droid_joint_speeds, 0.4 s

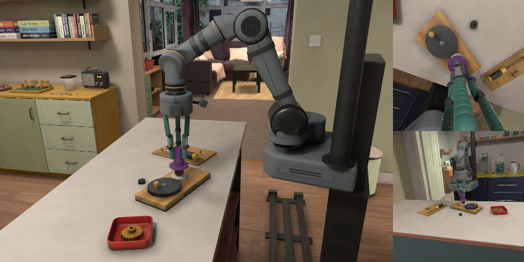R joints -78 60 17 104 -19 69 -87, 413 255 118, 0 0 -100, 100 -7 0, 30. Torso joints 704. Base. Camera -56 1077 520, 41 -85 -33, -90 -43 -2

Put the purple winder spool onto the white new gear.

[-0.01, 0.01, 0.04, 0.03, 0.02, -0.08, 0.03, 1.00, 0.000, 0.000, 0.000, 0.000]
